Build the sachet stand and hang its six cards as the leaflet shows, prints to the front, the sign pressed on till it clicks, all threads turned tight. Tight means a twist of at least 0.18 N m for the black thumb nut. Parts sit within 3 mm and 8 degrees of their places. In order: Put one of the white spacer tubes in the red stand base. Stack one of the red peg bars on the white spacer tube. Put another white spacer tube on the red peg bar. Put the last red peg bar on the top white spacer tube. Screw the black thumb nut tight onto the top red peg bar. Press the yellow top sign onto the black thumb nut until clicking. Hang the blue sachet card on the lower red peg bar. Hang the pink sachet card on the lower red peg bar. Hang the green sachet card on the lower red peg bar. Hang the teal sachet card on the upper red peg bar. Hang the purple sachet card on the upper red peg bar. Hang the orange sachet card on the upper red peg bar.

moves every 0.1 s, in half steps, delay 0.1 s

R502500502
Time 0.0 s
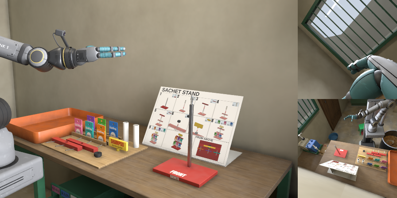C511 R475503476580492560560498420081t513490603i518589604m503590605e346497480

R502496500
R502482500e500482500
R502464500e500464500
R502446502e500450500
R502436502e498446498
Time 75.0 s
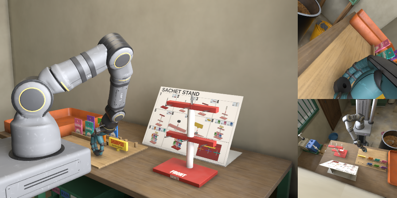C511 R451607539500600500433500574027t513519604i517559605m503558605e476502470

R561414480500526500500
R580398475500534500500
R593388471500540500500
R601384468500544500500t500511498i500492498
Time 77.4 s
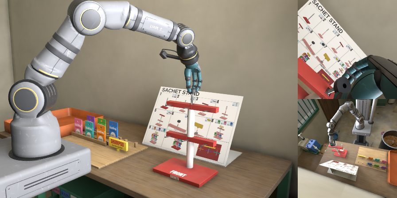C511 R542538512500600500560500580026t513519604i518559605m504558605e461481452

hold
hold
hold
R500498502
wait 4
R502502500
R502506502502500502500
R502510502
R502512502
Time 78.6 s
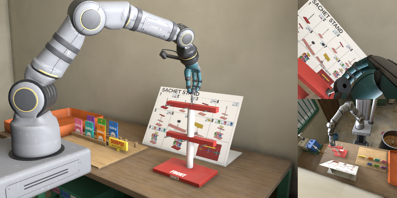C511 R542539512500600500560500580026t513519604i518559605m504558605e461481452

R500514500
R500514500
R500514500
R502514500
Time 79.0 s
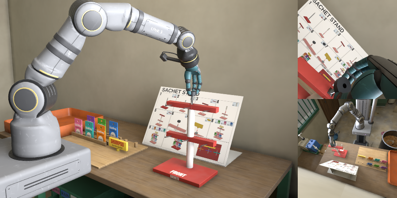C511 R542541512499600501560500580026t513519604i518559605m504558605e462481452

R500514500
R500514500
R500514500t503513497m500495498
R500514500
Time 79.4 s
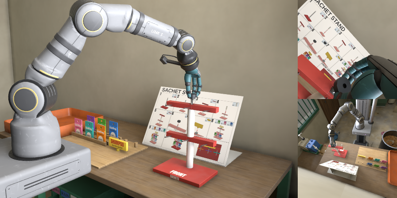C511 R542544512499600501560500580026t513519604i518559605m504558605e462482452

R500514500
R500514500
R500514500
R500512500
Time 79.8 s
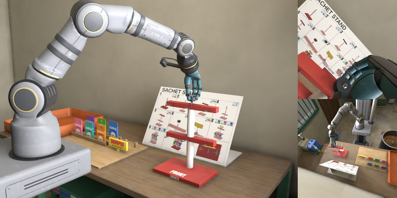C511 R542546512499600501560500580026t514519604i518559605m503558605e463482452

R500508500t500513498m500496499
hold
hold
hold
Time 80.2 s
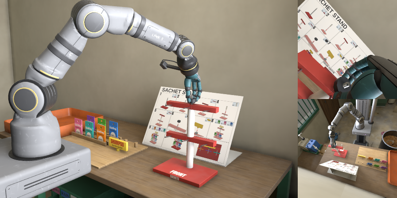C511 R542547512499600501560500580026t514520605i518559605m503558605e463482452

R500502502500518500500
R500502502500538500500
R500502502500560500500
R500502500500576500500
R500502500500586500500
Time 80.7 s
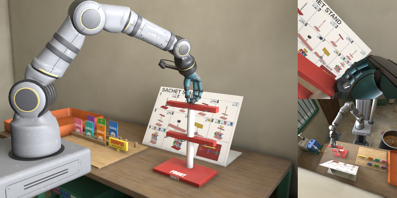C511 R542547512499600501577500564026t512520605i518559605m503558605e458479457

R500502500500590500500
R500502500500592500500
R500502500500592498500
R500502500498592498500
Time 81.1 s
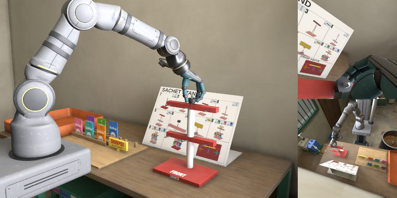C511 R542547512499600501598501519026t512520605i518559605m503558605e452478467

R500502500498592498500
R502502500498592498500
R500502500498590500500
R500502500498582500500
